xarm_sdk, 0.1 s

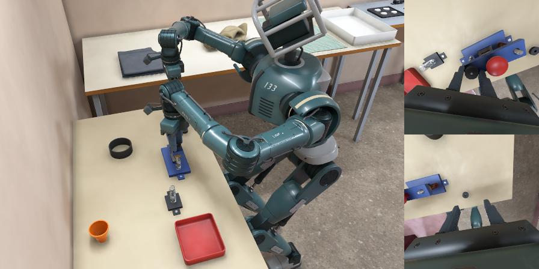R 405 -176 987, -1 0 -100, 0 -100 0, 55. L 454 70 931, 0 0 -100, -63 -78 0, 34. Base. Camera 613 945 1691, -21 -74 -63, -96 28 -1
right.set_servo_cartesian([405.1, -175.8, 987.3, 179.8, 0.5, 0.0])
right.set_gripper_position(428)
left.set_servo_cartesian([454.4, 70.1, 930.8, -179.8, 0.2, -39.0])
left.set_gripper_position(263)
base.move(0.0, 0.0, 0.0)

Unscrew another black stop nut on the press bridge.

right.set_servo_cartesian([405.2, -175.7, 987.2, 179.8, 0.5, 0.0])
left.set_servo_cartesian([454.4, 70.1, 931.3, -179.8, 0.2, -12.8])
left.set_gripper_position(168)
base.move(0.1, 0.0, 0.0)
